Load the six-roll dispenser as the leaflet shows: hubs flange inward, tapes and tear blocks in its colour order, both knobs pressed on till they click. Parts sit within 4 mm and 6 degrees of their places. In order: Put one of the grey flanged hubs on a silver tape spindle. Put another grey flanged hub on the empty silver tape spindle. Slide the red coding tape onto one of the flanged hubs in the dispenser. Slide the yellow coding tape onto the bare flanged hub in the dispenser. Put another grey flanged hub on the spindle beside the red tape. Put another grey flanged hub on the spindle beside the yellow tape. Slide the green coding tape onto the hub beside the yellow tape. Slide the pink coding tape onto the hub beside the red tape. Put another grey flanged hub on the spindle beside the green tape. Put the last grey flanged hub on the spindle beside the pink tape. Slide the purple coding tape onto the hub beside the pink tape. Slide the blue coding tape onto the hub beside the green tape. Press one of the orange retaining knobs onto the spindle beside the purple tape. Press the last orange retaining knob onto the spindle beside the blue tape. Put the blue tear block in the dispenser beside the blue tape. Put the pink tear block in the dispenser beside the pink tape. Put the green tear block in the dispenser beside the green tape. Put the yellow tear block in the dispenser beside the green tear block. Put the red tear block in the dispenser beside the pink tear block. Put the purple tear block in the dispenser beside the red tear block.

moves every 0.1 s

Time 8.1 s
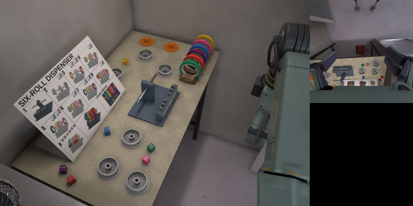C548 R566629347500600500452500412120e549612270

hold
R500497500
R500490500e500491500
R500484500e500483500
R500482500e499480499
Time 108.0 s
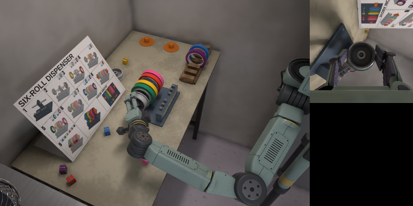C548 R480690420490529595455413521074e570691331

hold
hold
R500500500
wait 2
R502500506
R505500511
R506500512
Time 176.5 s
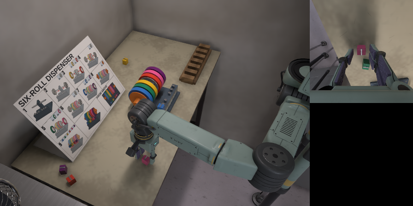C548 R490705368500600500419500558044e569644324

R500508500
hold
hold
R500500500500500500460
R500500500500500500460
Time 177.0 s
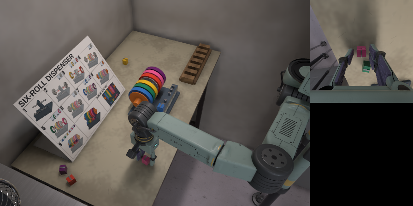C548 R490707368500600500419500558041e569645324

R500500500500500500460
R500500500500500500462
hold
hold
hold
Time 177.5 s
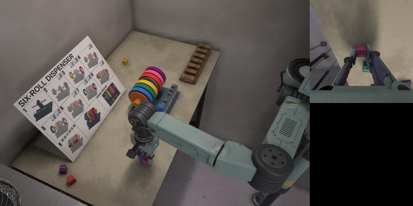C548 R490707368500600500419500558024e569645324

hold
R500498501
R500488502
R501476506500499500500
R505471516500498500500
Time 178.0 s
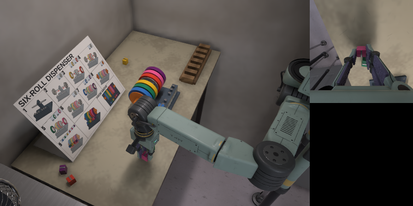C548 R490702369500600500419500558024e569642325

R508473527500498500500
R511472538500497500500
R512472542500497499500
R514474546500497499500e487487514
R515478546500496500500
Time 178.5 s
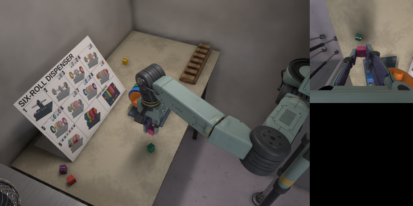C548 R497686391500600500415500553024e565633330

R517482549500496500500
R518486549501497499500
R518490550501497500500
R518493550501496500500
R519494551500496500500
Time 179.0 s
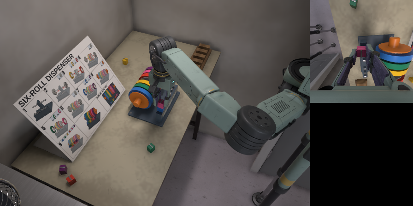C548 R506680415500600500412500548024e557626341

R519495550500497500500
R519496551501497500500
R519498550501497499500
R517499544500497499500e484496529
R513501534500498500500
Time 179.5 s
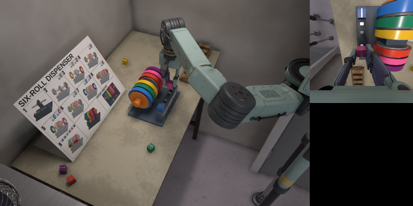C548 R515679441500600499410500543024e548621357

R507507520
R503513509501499500500
R501511502
hold
R500500500
hold
